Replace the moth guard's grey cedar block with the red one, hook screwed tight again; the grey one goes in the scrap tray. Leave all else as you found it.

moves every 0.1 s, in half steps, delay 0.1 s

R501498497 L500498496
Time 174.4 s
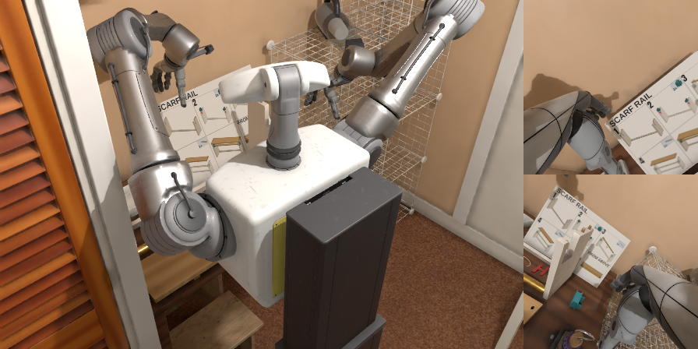C539 R545718602500600500436500577104t509490633i525612635m507613635r489613631e608612535 L431694587500600500564500423104t509510633i525388635m506387635r489387631e427609488

Le489514505
Le471526507
Le459534507
Le455540507
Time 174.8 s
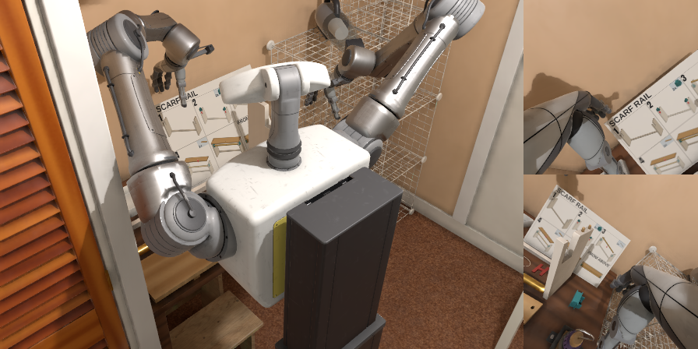C539 R545718603500600500436500577104t509490633i525612635m507613635r489613631e608612535 L431694587500600500564500423104t509510633i525388635m506387635r489387631e425610488

Le458544508
R507496488 L506498491500492500500t500497501i500503501m500503500r500503500e475534509
R521496470 L519498478500476500500t501494501i500507501m500507500r500507500
R535496451 L531498463500462500500t501491500i500509500m500510500r500509500
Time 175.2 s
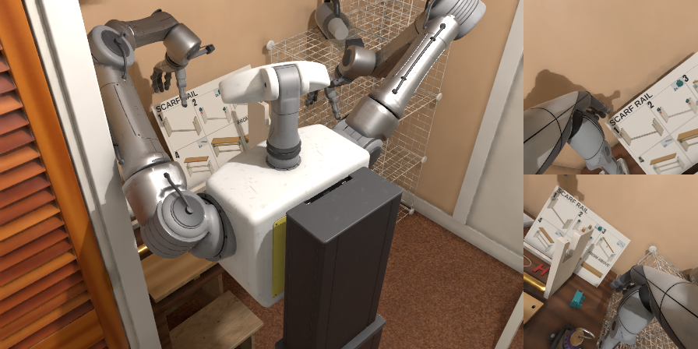C539 R546718601500600500436500577104t509490633i525612635m507613635r489613631e609612535 L432694586500600500567500426103t509508634i525389635m506389635r489389631e416617489

R547498437 L541496453500452500500t502490500i500510499m500510500r500510500
R552498436 L546496449501446502500t502491499i500509499m500510500r500510500
R542500447 L547498451498446501500t502491500i500510500m500510500r500511500
R527500464 L544498453498444501500t502490500i500510500m500511500r500511500
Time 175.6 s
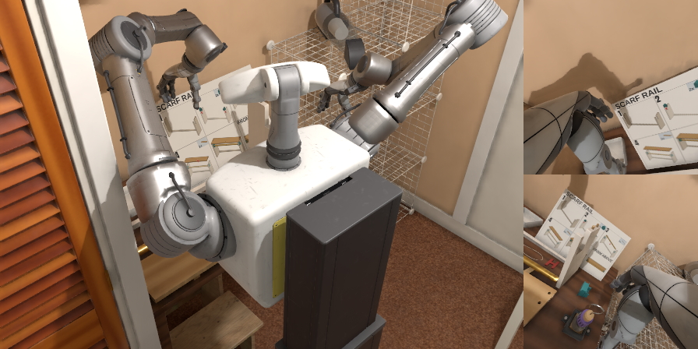C539 R555717590500600501436499577104t509490633i525612635m507613635r489613631e616612523 L441694577500600501589500454077t511495634i525403635m506403635r489402631e425613490

R511500481 L541500453498444501500t502490500i500506500m500511500r500511500
R503498493 L543498451498444501500t501496500i500505500m500505500r500505500
L544498450497444499500t501496500i500505500m500504500r500504500e539514520
L546498449499444498500t500499500i500501500m500501500e521524522
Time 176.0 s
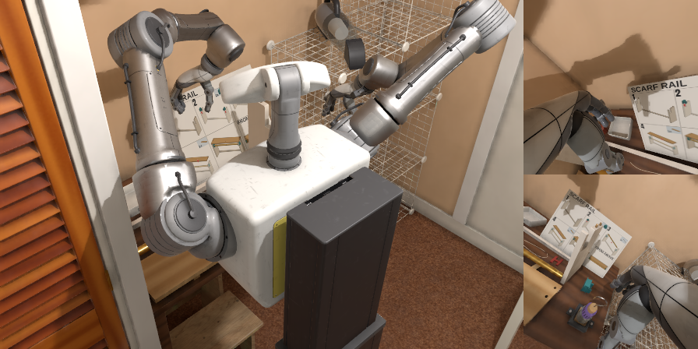C539 R558718587500600500436500577104t509490633i525612635m507613635r489613631e619612518 L450694568500600501600500493057t513486634i525412635m506413635r489413631e436611493

L545498448499444498500t500490500i500505500m500504500e511534524
L544498450497446499500t500499500i500501500m500501500e511536524
L544500450497446499500t500495500i500503500m500502500e509538525
L542498454498448501500t500503500i500499500m500499500e507534522
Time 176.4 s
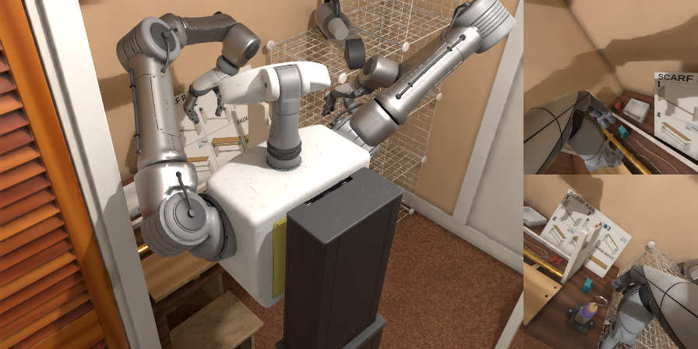C539 R558718587500600500436500577104t509490633i525612635m507613635r489613631e619612518 L458694559500600501596500527048t514480634i525416635m506416635r489415631e439616497

L537500457497454499500e505532518
L527500468499466498500i500499500e505520511
L513500483e504512507
hold
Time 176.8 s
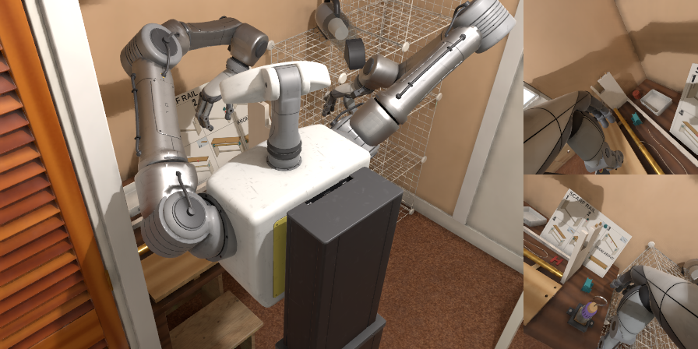C539 R558718587500600500436500577104t509490633i525612635m507613635r489613631e619612518 L466694551500600501583500556051t513483634i525415635m506416635r489415631e439621500

hold
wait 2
L500498496500498500500
R500496496 L500498493
L500498493500500500500
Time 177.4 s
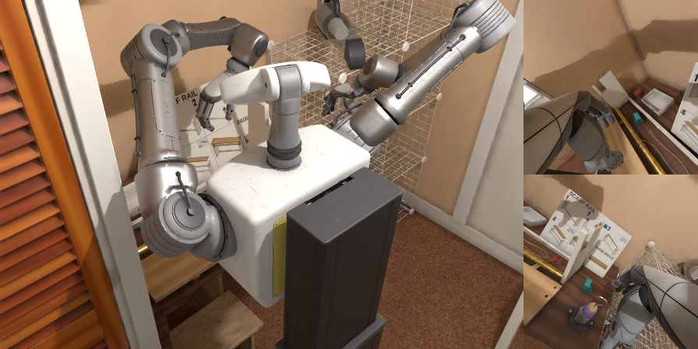C539 R558718587500600500436500577104t509490633i525612635m507613635r489613631e619612518 L466694551500600500581500558051t513483634i525415635m506416635r489415631e439621500

R500496496
hold
hold
hold
B499497500
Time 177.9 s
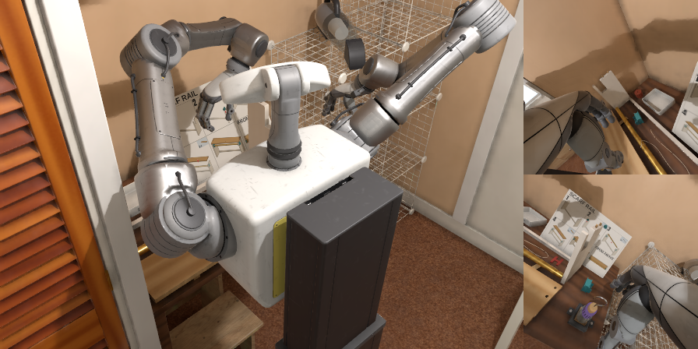C539 R558717586500600500436500577104t509490633i525612635m507613635r489613631e619612517 L466694550500600500581500558051t513483634i525415635m506416635r489415631e439621500

B497491500
B495483500
B493476500
B490469500
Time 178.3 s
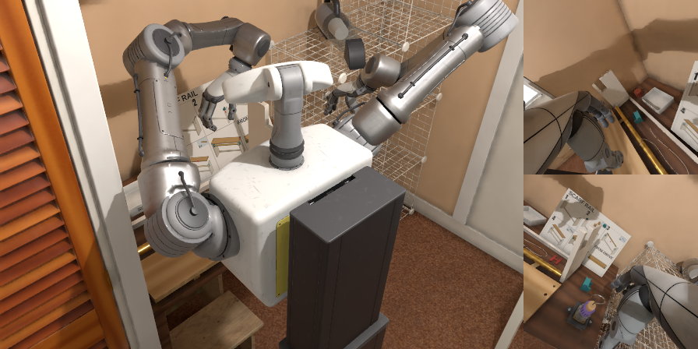C539 R561717587500600500436500577104t509490633i525612635m507613635r489613631e622612519 L469694551500600500581500558051t513483634i525415635m506416635r489415631e442621501

B488462500
B487456500
B486452499
R501498497 B484448499
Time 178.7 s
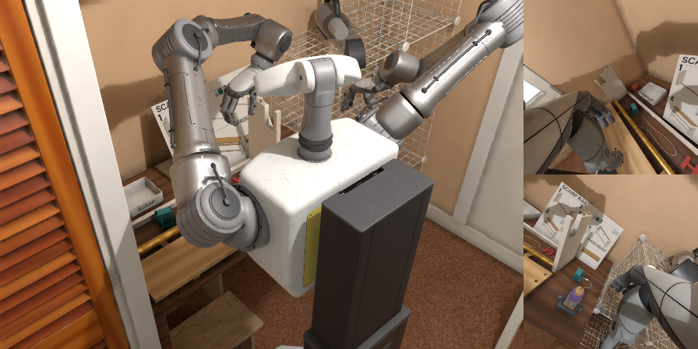C539 R576717594500600500436500577104t509490633i525612635m507613635r489613631e637612525 L484693558500600500581500558051t513483634i525415635m506416635r489415631e457621508

B483444500
B482441500
B481440499
B481439499
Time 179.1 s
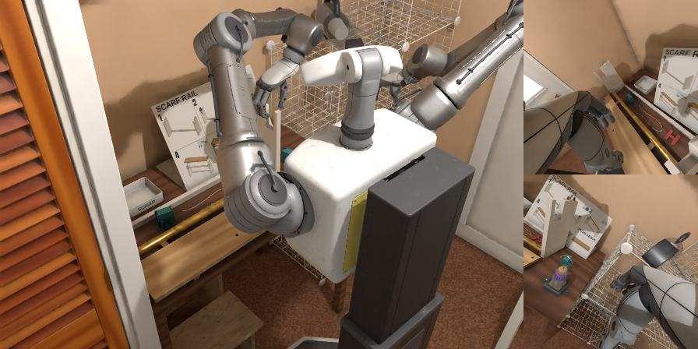C539 R599717603500600500436500577104t509490633i525612635m507613635r489613631e659612534 L507694567500600500581500558051t513483634i525415635m506416635r489415631e480621517

B482439500
B482441500
B483443500
B484445500
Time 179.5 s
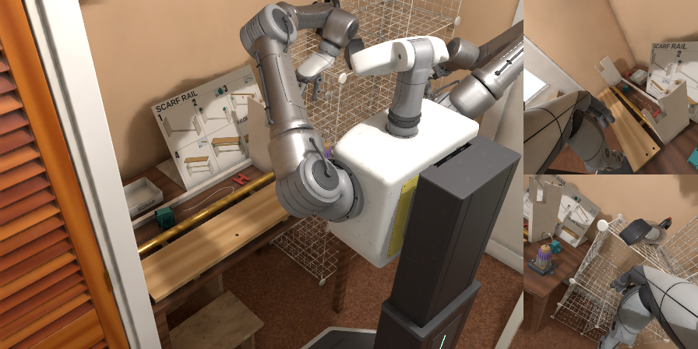C539 R624718613500600500436500577104t509490633i525612635m507613635r489613631e684612544 L532694578500600500581500558051t513483634i525415635m506416635r489415631e504621527

B485449499
B486455499
B487460500
B489465500
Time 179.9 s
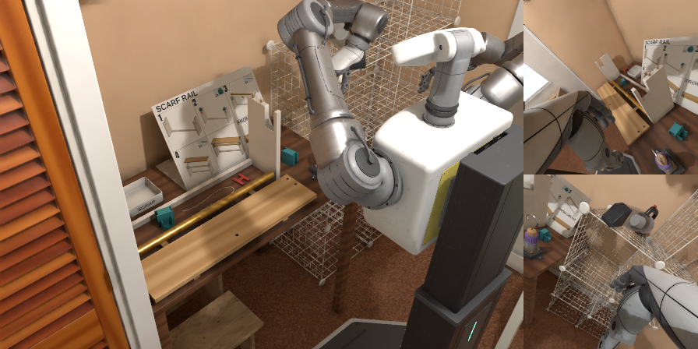C539 R645718622500600500436500577104t509490633i525612635m507613635r489613631e705612553 L553694586500600500582500558051t513483634i525415635m506416635r489415631e525621536

B491472500
B494479500
B496487500
hold
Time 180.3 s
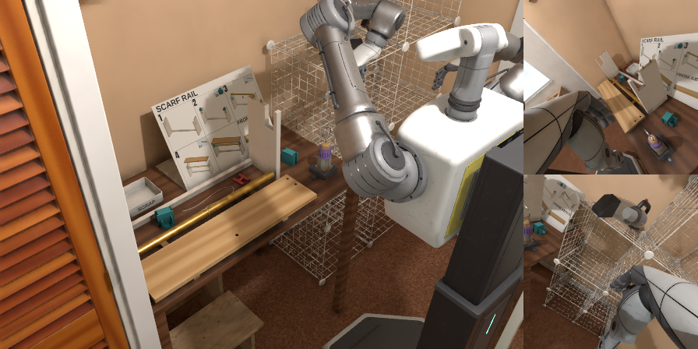C539 R657718627500600500436500577104t509490633i525612635m507613635r489613631e717611558 L565693591500600500582500558052t513483634i525415635m506416635r489415631e536621541

hold
hold
hold
hold
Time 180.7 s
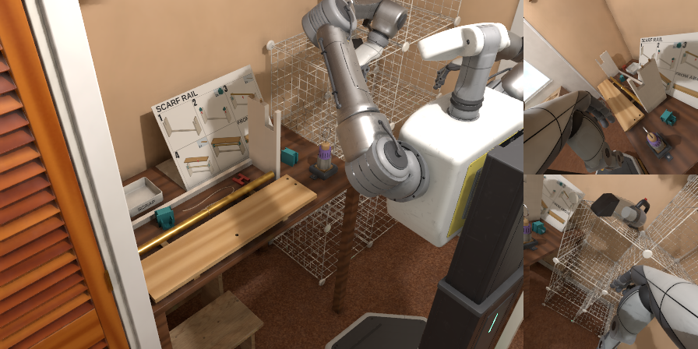C539 R657717627500600500436500577104t509490633i525612635m507613635r489613631e718611558 L565693591500600500582500558052t513483634i525415635m506416635r489415631e538621541

hold
L502500496501500497500
L506506494502498492500
L515514493504496483500e487508501
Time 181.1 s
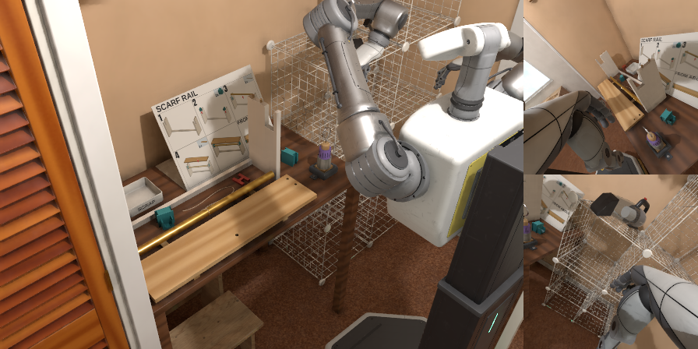C539 R658718627500600500436500577104t509490633i525612635m507613635r489613631e718612558 L566694592500600500582500558052t513483634i525415635m506416635r489415631e538621541

L528520492504494473500e481510500
L544524491508492464500e468514499
L557524490509486454500e458518498
L568516488508480445500e449520495
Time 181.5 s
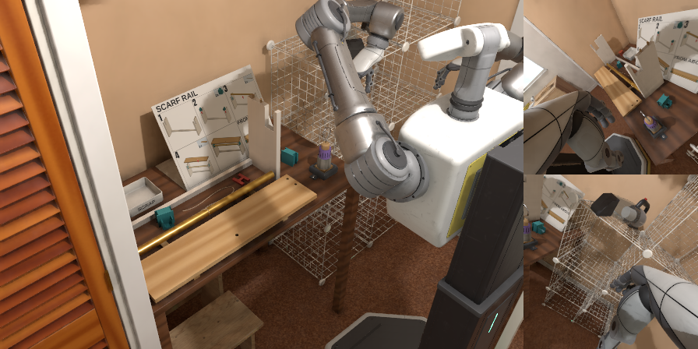C539 R658717627500600500436500577104t509490633i525612635m507613635r489613631e718612558 L573698591518598504578484561052t513483634i525415635m506415635r489415631e533622541

L578506488507472436500e441528493
L585490491505464430500e433532488
L587470495502454425500e425536483
L581448501497444421500e419540478
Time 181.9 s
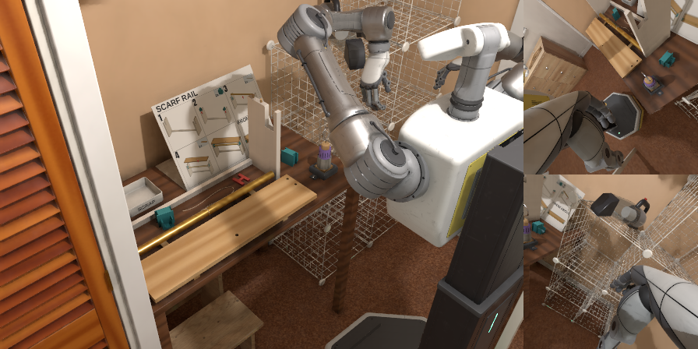C539 R658717627500600500436500577104t509490633i525612635m507613635r489613631e718612558 L591699590555582517550452572052t513483634i525415635m506415635r489415631e521627539

L566428510492436420500e417546474
L544412521484428420500e413552468
L516404533476420421500e411558462
L483408544467414422500e413562456
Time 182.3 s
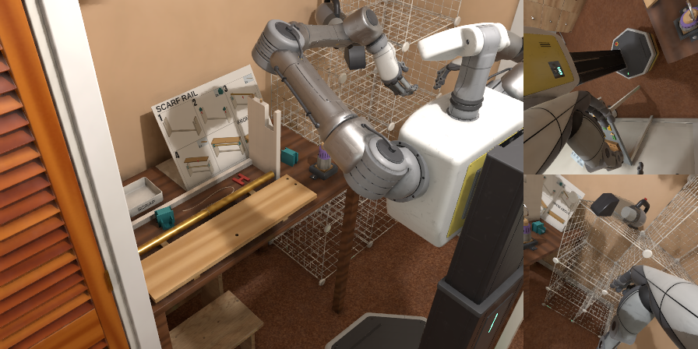C539 R658717627500600500436500577104t509490633i525612635m507613635r489613631e718612558 L606684594576546546483446583052t513483634i525415635m506415635r489415631e505634533

L448420552459412424500e414568451
L418440554450410430500e417568444
L394470549443410437500e425568441
L376504536437414443500e428568435
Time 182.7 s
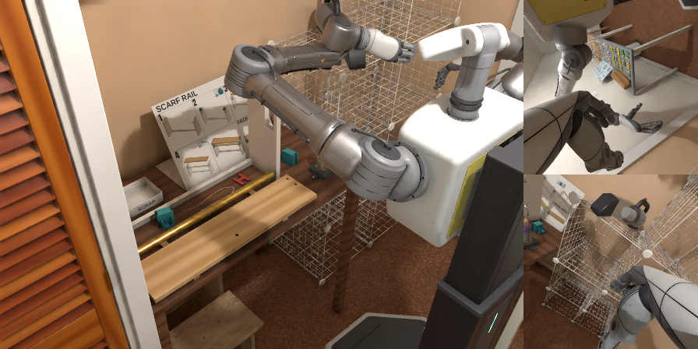C539 R658717627500600500436500577104t509490633i525612635m507613635r489613631e718612558 L597667606554530579419495558052t513483634i525415635m506415635r489415631e488645522

L367534518433418448500e436564434
L367562497430422454500e440562429
L372584475429424462500e448560429
L385602450427432471500e456550431
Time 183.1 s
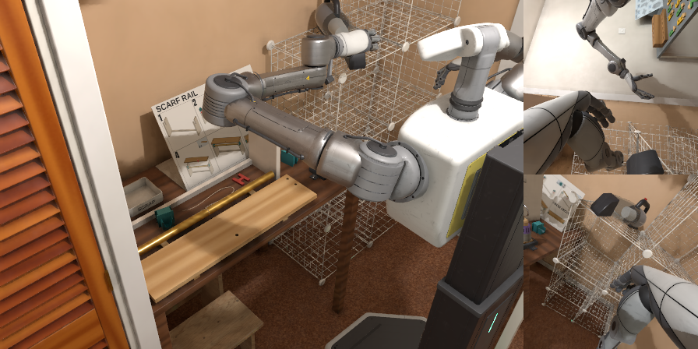C539 R658717627500600500436500577104t509490633i525612635m507613635r489613631e718612558 L568674612520556580410542493052t513483634i525415635m506415635r489415631e475656508

L398608430431440477500e464540433
L413606416433446484500e469532437
L426600407436452489500e476528444
L440588403442460492500e479520449
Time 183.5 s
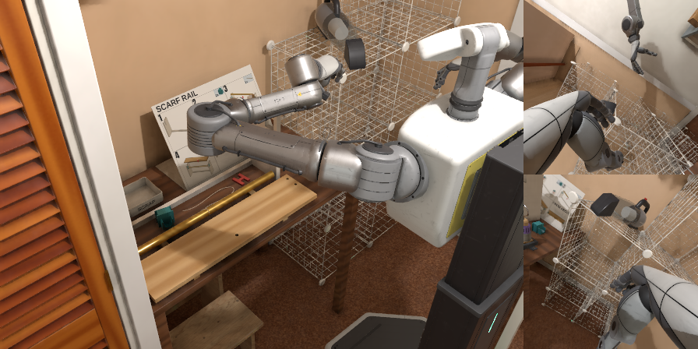C539 R658717627500600500436500577104t509490633i525612635m507613635r489613631e718612558 L546697598504588548434539435052t513483634i525415635m506415635r489415631e466665493

Re498500504 L453576404450466496500e485514455
L465562411457474499500e487510465
L473548425463480502500e493506474
L480532442472486501500e495504482
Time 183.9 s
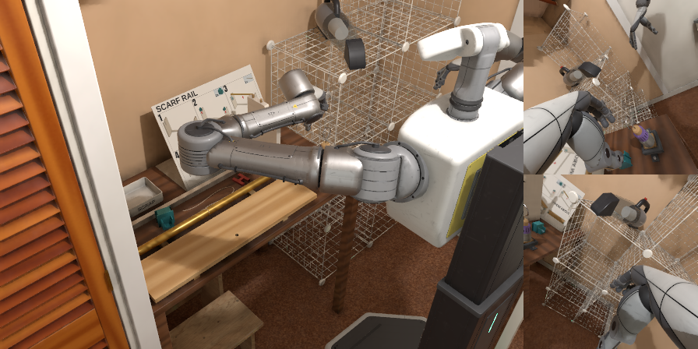C539 R658718627500600500436500577104t509490633i525612635m507613635r489613631e718612558 L536715577501599514455513412052t513483634i525415635m506415635r489415631e463670483

L489522460481490500500
L496510479
hold
L498498497498500501500
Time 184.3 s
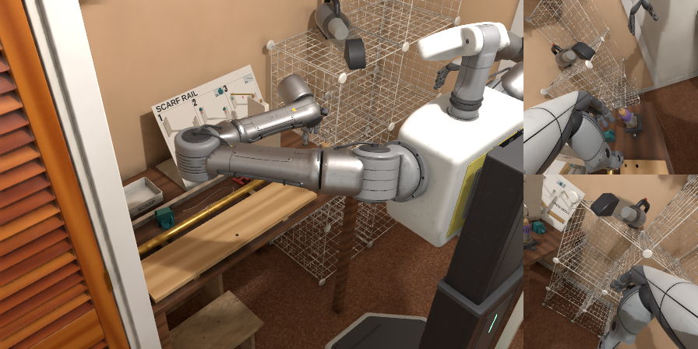C539 R658717627500600500436500577104t509490633i525612635m507613635r489613631e718612559 L533720568501600501462501407052t513483634i525415635m506415635r489415631e462671479

hold
hold
L501498497e499492503
Le498472501
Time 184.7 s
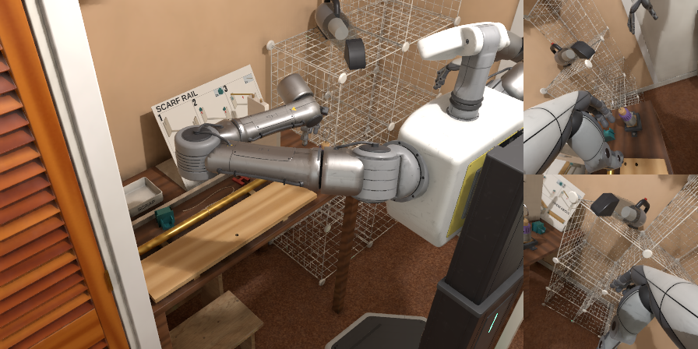C539 R658717627500600500436500577104t509490633i525612635m507613635r489613631e718612559 L533720568500600500462500407052t513483634i525415635m506415635r489415631e462670480

Le500454500
hold
hold
hold
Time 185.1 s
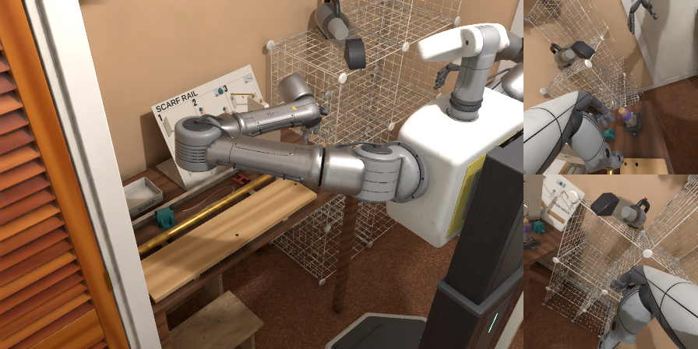C539 R658718627500600500436500577104t509490633i525612635m507613635r489613631e718612558 L533720568500600500462500408052t513483634i525415635m506415635r489415631e462664480

hold
hold
hold
L514498517500510500500t500497500i500503500m500503500r500503500
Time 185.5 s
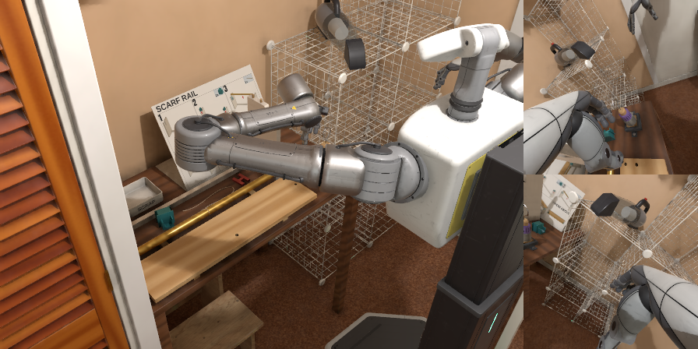C539 R658717627500600500436500577104t509490633i525612635m507613635r489613631e718612558 L533720568500600500462500407052t513483634i525415635m506415635r489415631e462664480

L526498540500520500500t500494500m500502500e513490551
L538496559500528500500t500499500i500501500r500501500e521484570
L543496567501532502500t500498500i500501500m500501500r500501500e529484579
L545496571503534501500t500501500
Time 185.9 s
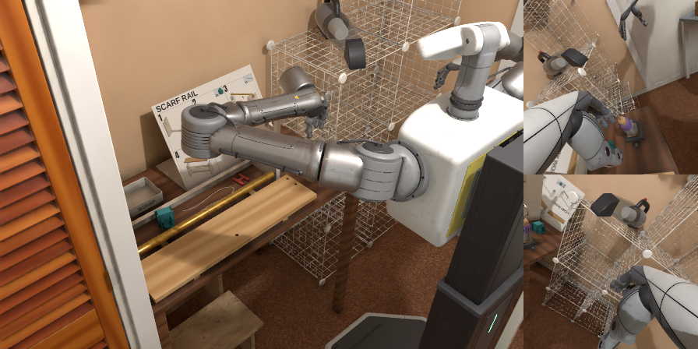C539 R658717627500600500436500577104t509490633i525612635m507613635r489613631e718612559 L539720578500600499448499414046t514480634i525418635m506417635r489417631e465662489

L544496569502536499500
L539508561502536499500
L531528549502536499500
L518554529502534499500
